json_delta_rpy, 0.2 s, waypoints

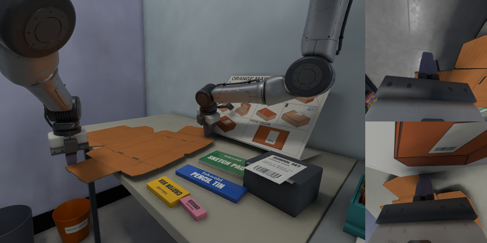R 403 -256 34, 20 -35 -91, -94 20 -28, 0. L 529 249 -2, 7 0 -100, -11 -99 0, 0. Base. Camera -85 368 260, 70 -67 -23, -69 -72 1

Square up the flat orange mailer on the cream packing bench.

{"right": {"position": {"x": -1.4, "y": -3.6, "z": -5.1}, "rotation": {"roll": -0.3, "pitch": 0.3, "yaw": -0.3}}, "left": {"position": {"x": 0.2, "y": -1.0, "z": 0.2}, "rotation": {"roll": -0.1, "pitch": 0.0, "yaw": 0.0}}}
